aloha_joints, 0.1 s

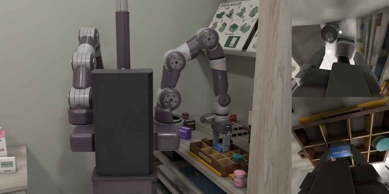R joints 88 8 35 127 0 9 -17, 71 -427 65, 0 -1 -100, -94 -34 0, 66. L joints -4 22 14 107 0 36 4, 430 162 133, 0 0 -100, 0 -100 0, 94. Torso joints 726. Base. Camera -1270 -67 605, 97 -2 -22, -2 -100 -1
[-0.069, 0.390, 0.245, 1.872, 0.000, 0.635, 0.069, 1.00, 1.527, 0.139, 0.613, 2.219, -0.007, 0.165, -0.294, 0.70, 0.726, 0.000, 0.000, 0.000]

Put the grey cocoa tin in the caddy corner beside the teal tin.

[-0.069, 0.390, 0.245, 1.872, 0.000, 0.636, 0.069, 1.00, 1.508, 0.082, 0.563, 2.243, 0.010, 0.245, -0.296, 0.70, 0.727, 0.000, 0.000, 0.000]
